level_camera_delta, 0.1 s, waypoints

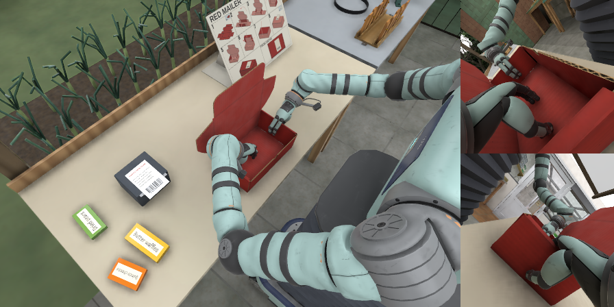R 183 801 610, -29 91 -30, -62 -42 -66, 14, tips 12 25 103, 17 51 103, 4 51 103. L 74 814 488, 0 100 1, -69 0 -72, 51, tips 13 -14 104, 18 -75 105, 3 -79 105. Base. Camera 829, 2 84 54, 100 -3 0

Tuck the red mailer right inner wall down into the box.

R502508502497499502488t503518494i500492498m500499500 L498510497500500500507t500510500i500500500m500505500 B500500500
